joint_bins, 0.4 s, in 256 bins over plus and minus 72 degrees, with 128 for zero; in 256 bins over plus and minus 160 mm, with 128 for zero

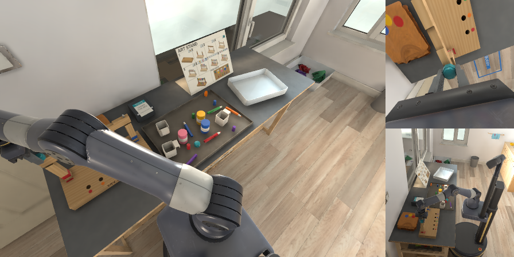R joints -44 67 25 0 88 132, 537 455 229, 0 0 -100, -100 -3 0, 30. Torso joints 527. Base. Camera 4 117 784, 51 -31 -80, -52 -86 0

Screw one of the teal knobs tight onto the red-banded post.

128 128 128 128 128 128 104 128 128 128 128
